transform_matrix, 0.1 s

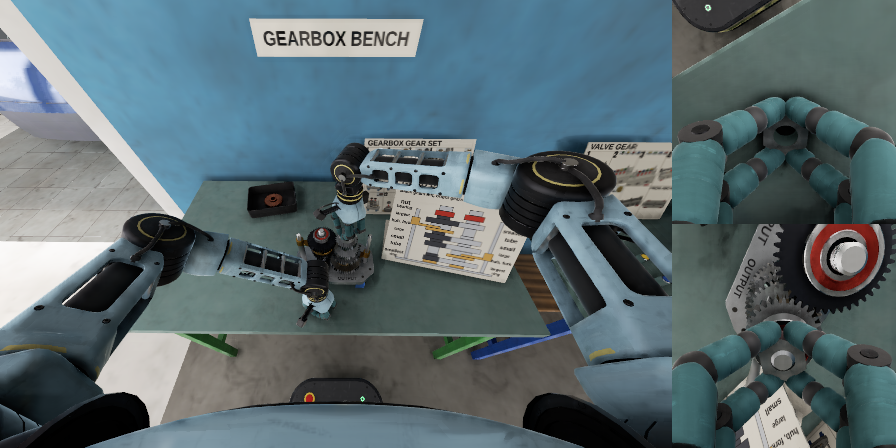R 502 -31 229, 0 0 -100, 87 49 0, 1, tips 19 -9 130, 19 8 131, -19 8 130, -19 -7 131. L 358 50 15, 0 0 -100, 48 88 0, 0, tips 19 8 129, 19 -6 130, -19 -7 129, -19 8 131. Base. Head 0 52. Camera 131 0 729, 62 0 -78, 0 -100 0
right matrix: -0.495 0.869 -0.002 0.502 0.869 0.495 -0.002 -0.031 -0.001 -0.003 -1.000 0.229; gripper: 0.001; thumb: 0.019 -0.009 0.130; index: 0.019 0.008 0.131; middle: -0.019 0.008 0.130; ring: -0.019 -0.007 0.131
left matrix: -0.878 0.479 -0.001 0.358 0.479 0.878 -0.003 0.050 -0.001 -0.003 -1.000 0.015; gripper: 0.000; thumb: 0.019 0.008 0.129; index: 0.019 -0.006 0.130; middle: -0.019 -0.007 0.129; ring: -0.019 0.008 0.131
base: 0.000 0.000 0.000
head: 0.001 0.899

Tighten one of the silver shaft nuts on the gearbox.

right matrix: -0.320 0.947 -0.003 0.502 0.947 0.320 -0.002 -0.031 -0.001 -0.004 -1.000 0.230; gripper: 0.000; thumb: 0.018 0.008 0.121; index: 0.019 -0.020 0.113; middle: -0.019 -0.018 0.115; ring: -0.019 0.022 0.113
left matrix: -0.878 0.479 0.000 0.358 0.479 0.878 -0.004 0.050 -0.002 -0.003 -1.000 0.014; thumb: 0.017 -0.001 0.125; index: 0.025 0.009 0.123; middle: -0.014 0.013 0.118; ring: -0.012 -0.013 0.119
